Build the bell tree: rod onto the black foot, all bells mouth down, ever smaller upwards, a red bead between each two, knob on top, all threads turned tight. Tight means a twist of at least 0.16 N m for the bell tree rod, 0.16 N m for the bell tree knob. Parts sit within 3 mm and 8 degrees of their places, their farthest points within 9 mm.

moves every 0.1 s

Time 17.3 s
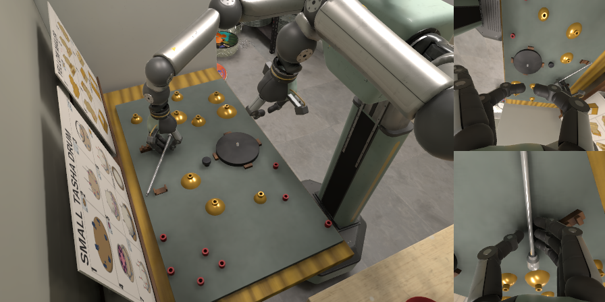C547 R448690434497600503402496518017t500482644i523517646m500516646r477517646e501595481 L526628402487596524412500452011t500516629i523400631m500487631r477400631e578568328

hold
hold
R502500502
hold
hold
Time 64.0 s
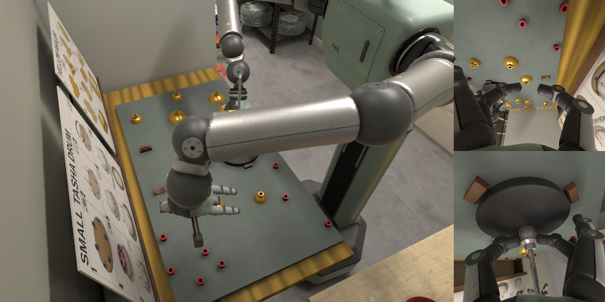C547 R510685431498583444597488479021t500478629i523578645m500518630r477579645e502597540 L479654348491592538402498482024t500522629i523397629m500480631r477397629e559576340

R502500500500519499500 L500513487503481501500
R502500500500519499500 L499512488504481501500
R502499500500519499500 L499512488503481501500
R501499500500519499500 L499513488503481501500
R501499499500519500500e494498476 L498512488503482501500
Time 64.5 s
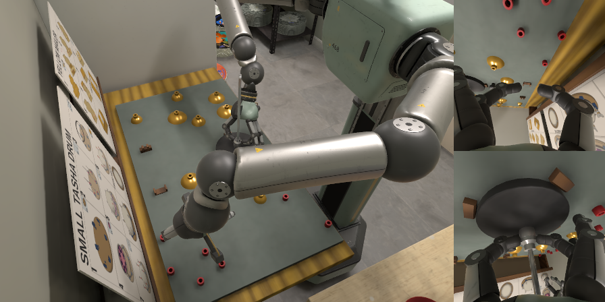C547 R510685431480583448584487447021t500479629i523578645m500517630r477579645e500599535 L477662341475589538415499448024t500522629i523397629m500480631r477397629e568585330

R500499499500519500500 L498512487503481501500
R500500499500517500500 L498512488503481501500
R500500499500516500500 L499513488504481501500
R500500499500512499500 L499513488504481501500
R499499499500508499500t500516490m500478488r500499500 L498513488503481500500
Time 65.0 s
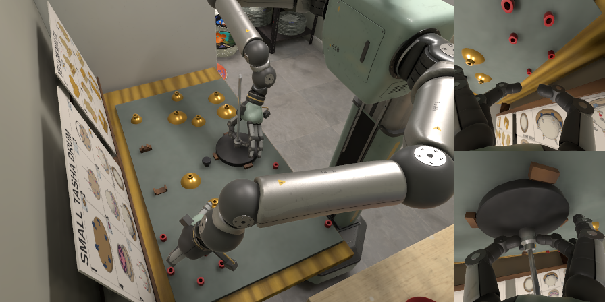C547 R511685431466583456565488425021t500478629i523578645m500517630r477579645e497598522 L475669333462587532439502421024t500522629i523397629m500480631r477397629e576594324

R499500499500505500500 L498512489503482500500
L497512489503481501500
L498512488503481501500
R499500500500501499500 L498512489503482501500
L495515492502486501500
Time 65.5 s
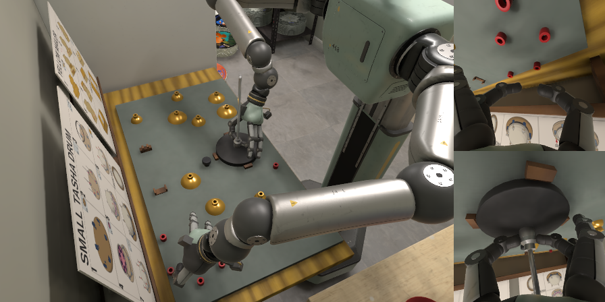C547 R510685431464583458563488423021t500478630i523578645m500517630r477578645e497598520 L473676327452585522470507405024t500522629i523397629m500480631r477397629e581600321

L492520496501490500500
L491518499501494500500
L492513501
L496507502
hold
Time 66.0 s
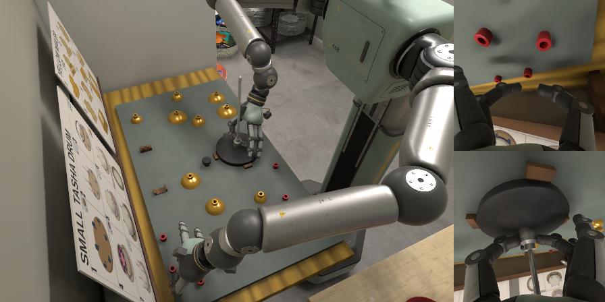C547 R510685431464583457563488423021t500478630i523578645m500517630r477578645e497598520 L469684326450585518480509403024t500522629i523397629m500480631r477397629e578605324

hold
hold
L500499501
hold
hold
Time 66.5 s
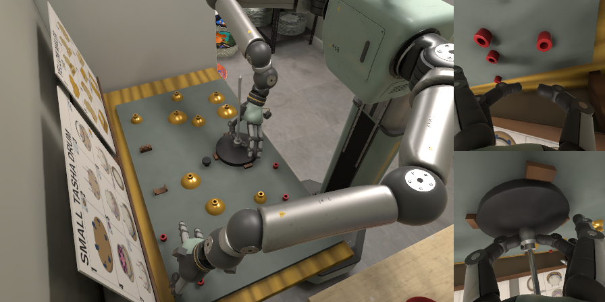C547 R510685431464583458563488423021t500478630i523578645m500517630r477578645e497598520 L469684326450585518479509403024t500522629i523397629m500480631r477397629e577605324

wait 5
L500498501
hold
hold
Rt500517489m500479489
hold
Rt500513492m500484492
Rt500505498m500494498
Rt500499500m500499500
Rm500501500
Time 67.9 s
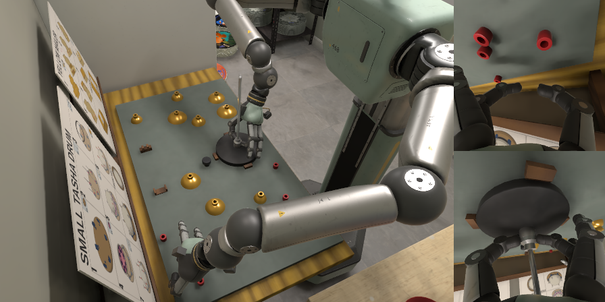C547 R510685431464583457563488423022t500478630i523578645m500518630r477578645e497598520 L468684326450585518479509403024t500522629i523397629m500480631r477397629e577605324

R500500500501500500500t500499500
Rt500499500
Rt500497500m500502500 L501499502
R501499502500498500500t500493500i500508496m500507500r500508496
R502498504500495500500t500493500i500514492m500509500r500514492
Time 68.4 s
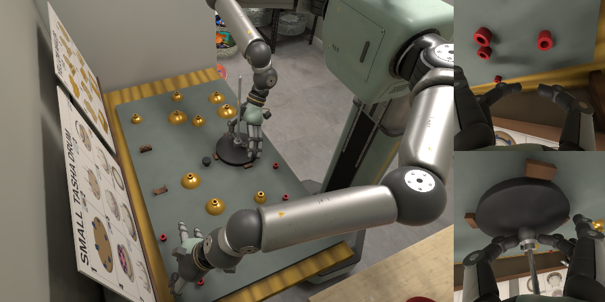C547 R510685431464583458563488423029t500474629i523580645m500521630r477579644e497598520 L468684326450585518479509403024t500522629i523397629m500480631r477397629e577605324

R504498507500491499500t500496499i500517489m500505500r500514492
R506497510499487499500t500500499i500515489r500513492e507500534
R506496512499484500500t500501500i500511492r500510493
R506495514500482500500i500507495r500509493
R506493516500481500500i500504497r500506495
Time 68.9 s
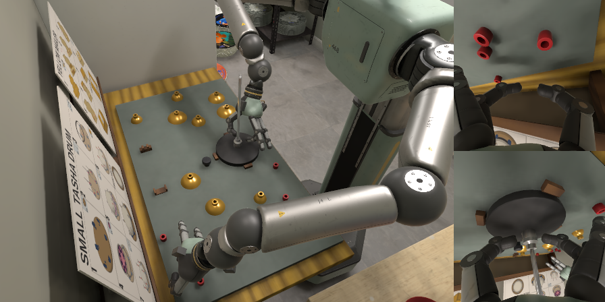C547 R513684435477584450580488441037t500471629i523601631m500526630r477598633e501598537 L468684326450585518479509403024t500522629i523397629m500480631r477397629e577605324

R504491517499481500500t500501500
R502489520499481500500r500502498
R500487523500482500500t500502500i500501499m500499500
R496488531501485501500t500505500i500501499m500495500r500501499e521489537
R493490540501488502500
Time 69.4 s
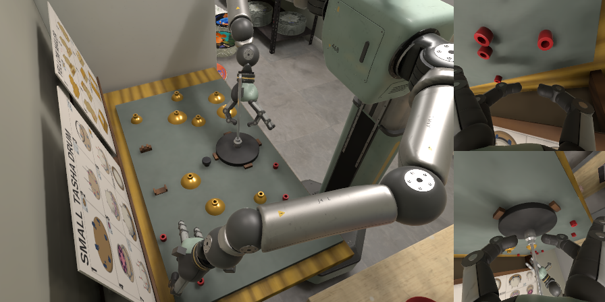C547 R513678447493583445595488471034t500473629i523602630m500525630r477602629e511594558 L468684326450585518479509403024t500522629i523397629m500480631r477397629e577605324

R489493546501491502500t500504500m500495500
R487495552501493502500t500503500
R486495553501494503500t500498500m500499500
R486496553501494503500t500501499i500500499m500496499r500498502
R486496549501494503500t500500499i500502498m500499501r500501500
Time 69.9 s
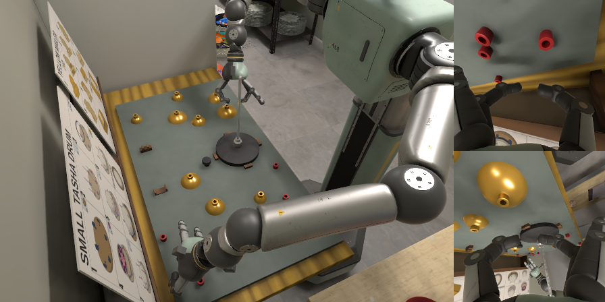C547 R507675474497584445598493484026t500476629i523601631m500520630r477602629e534595581 L468684326450585518479509403024t500522629i523397629m500480631r477397629e577605324

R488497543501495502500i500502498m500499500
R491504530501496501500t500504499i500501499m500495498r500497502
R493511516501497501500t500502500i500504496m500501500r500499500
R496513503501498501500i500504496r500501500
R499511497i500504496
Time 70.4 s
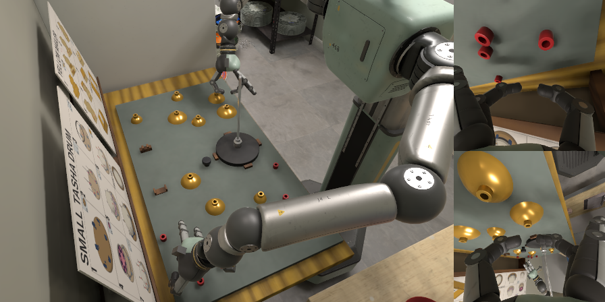C547 R502678488499584446600496491022t500479628i523599632m500519630r477601630e543596587 L468684326450585518479509403024t500522629i523397629m500480631r477397629e577605324

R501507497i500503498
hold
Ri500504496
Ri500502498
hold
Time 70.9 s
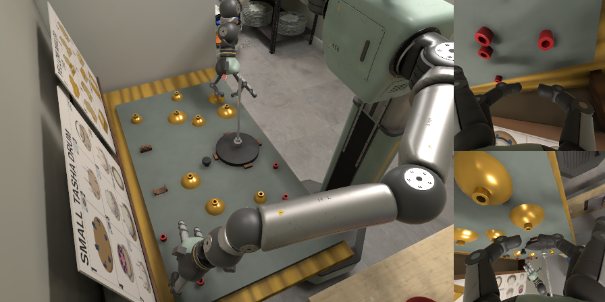C547 R502680487498584446600496491023t500479628i523602629m500520630r477603629e542596586 L468684326450585518479509403024t500522629i523397629m500480631r477397629e577605324

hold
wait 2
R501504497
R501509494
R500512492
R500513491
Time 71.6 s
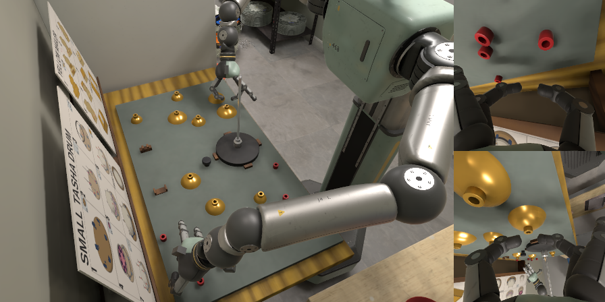C547 R502684485498584446600496491023t500479628i523603629m500520630r477603629e539597584 L468684326450585518479509403024t500522629i523397629m500480631r477397629e577605324

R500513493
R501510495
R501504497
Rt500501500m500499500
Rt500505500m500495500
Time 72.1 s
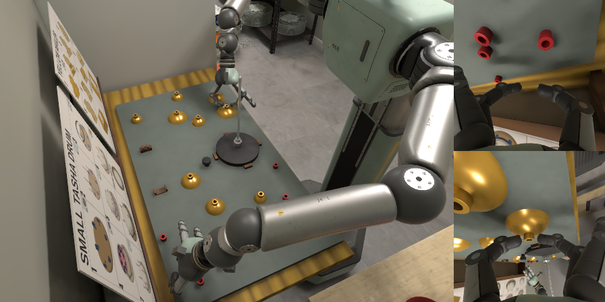C547 R502688482498584446600496491023t500479628i523603629m500520630r477603629e536598582 L468684326450585518479509403024t500522629i523397629m500480631r477397629e577605324

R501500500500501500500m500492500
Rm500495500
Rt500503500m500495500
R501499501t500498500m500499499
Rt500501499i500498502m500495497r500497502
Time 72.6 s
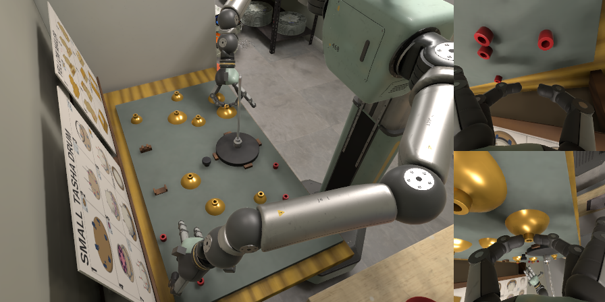C547 R502688482498584446599496490013t500483629i523603629m500514631r477603629e536598582 L468684326450585518479509403024t500522629i523397629m500480631r477397629e577605324

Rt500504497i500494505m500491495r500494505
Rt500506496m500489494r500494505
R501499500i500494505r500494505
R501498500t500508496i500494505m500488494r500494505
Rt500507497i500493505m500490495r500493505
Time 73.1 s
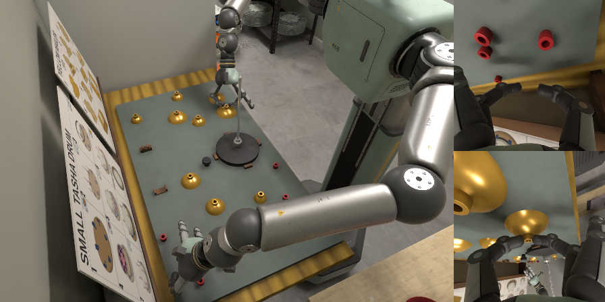C547 R502688483498584446599496490011t500483628i523596635m500512629r477595635e536598582 L468684326450585518479509403024t500522629i523397629m500480631r477397629e577605324

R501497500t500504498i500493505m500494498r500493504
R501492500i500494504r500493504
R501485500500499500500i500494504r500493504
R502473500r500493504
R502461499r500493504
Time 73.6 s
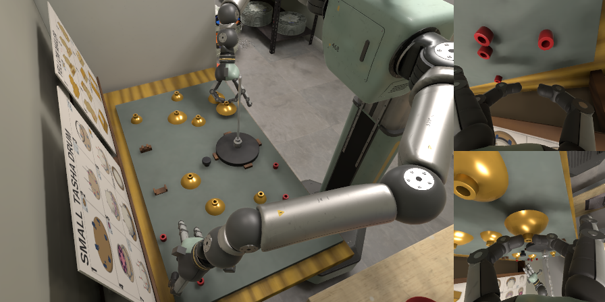C547 R502681482499584446600496491011t500483629i523586642m500512630r477584642e537596583 L468684326450585518479509403024t500522629i523397629m500480631r477397629e577605324

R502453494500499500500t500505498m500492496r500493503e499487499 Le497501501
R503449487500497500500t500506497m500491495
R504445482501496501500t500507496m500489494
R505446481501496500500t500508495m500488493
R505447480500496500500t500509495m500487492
